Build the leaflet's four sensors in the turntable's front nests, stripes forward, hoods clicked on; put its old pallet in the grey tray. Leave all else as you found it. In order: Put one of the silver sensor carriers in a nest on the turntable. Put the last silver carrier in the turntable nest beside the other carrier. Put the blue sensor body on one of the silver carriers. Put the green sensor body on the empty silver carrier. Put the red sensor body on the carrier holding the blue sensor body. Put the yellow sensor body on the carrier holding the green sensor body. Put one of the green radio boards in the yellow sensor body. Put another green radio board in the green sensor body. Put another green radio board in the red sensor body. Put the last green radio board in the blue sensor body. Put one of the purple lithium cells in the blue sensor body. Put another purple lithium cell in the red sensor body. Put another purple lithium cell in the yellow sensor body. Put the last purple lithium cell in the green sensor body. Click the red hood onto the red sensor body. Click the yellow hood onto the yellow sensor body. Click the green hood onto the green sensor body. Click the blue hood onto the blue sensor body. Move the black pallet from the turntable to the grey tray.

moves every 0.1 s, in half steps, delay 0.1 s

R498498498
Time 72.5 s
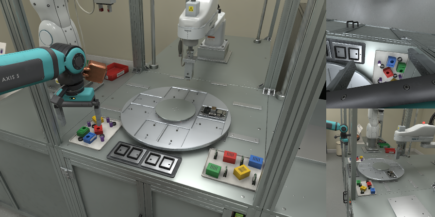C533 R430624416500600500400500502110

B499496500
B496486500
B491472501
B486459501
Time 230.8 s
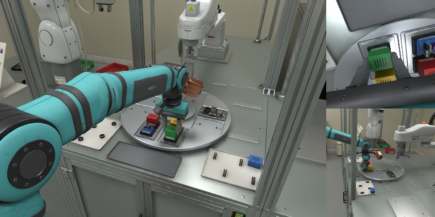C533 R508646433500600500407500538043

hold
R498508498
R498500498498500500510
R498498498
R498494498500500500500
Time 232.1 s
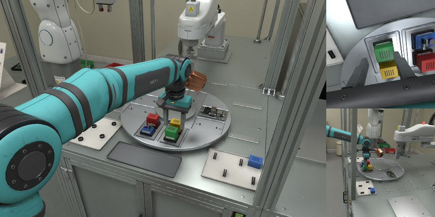C533 R512637432500600500407500538053

R647512443500504500500
R651528439500504500500
R653534439500506498500
R655536437
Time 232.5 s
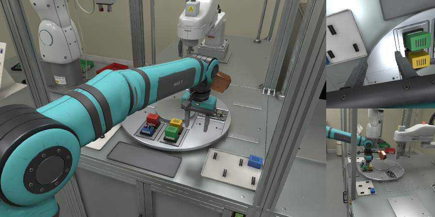C533 R533636424499600500408499540058

R655536437500506498500
R655536439
R653536439500504498500
R649536441500504498500
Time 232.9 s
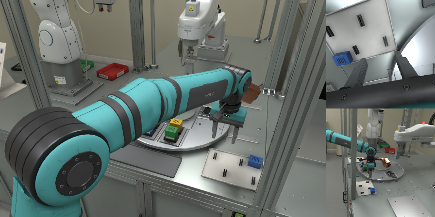C533 R556642415499600500410499543058

R629530447500504498500
R601524458
R563514473
hold
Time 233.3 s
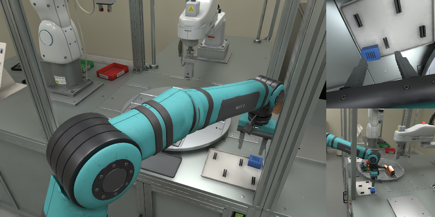C533 R577648407499600500410499545058

R512500494
hold
R500498498
hold
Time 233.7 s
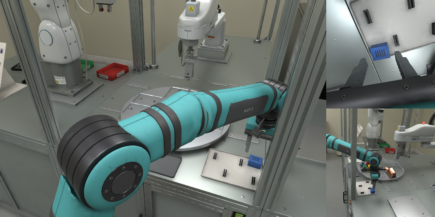C533 R582649406500600500411500545058

R498500498
R498514498
R498532498
R498542498
R500542498
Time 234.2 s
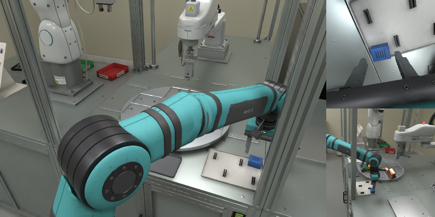C533 R582651405500600500411500545058

R498538498
R498532498
R498522498
hold
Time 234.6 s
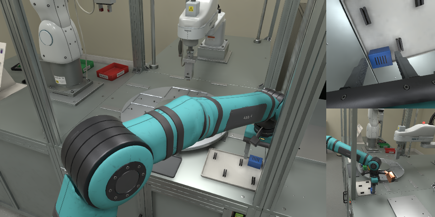C533 R582658405500600500411500545058

hold
R498498498500502500474
hold
hold
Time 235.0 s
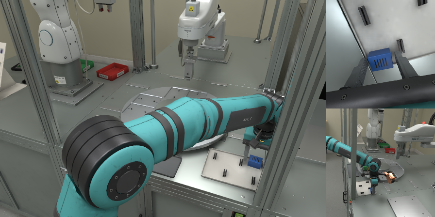C533 R582659405500600500411500545057

hold
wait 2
R498478498
R494458500
R478426506
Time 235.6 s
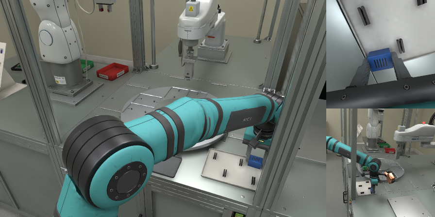C533 R582659405500600500411500545043

R456404515500498500500
R417406532
R381424544500496500500
R353448553500496500500
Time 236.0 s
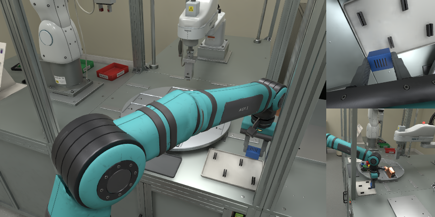C533 R577647408500600500411500545043

R341466559
R335474559502496500500
R333480561
R331480562502496500500
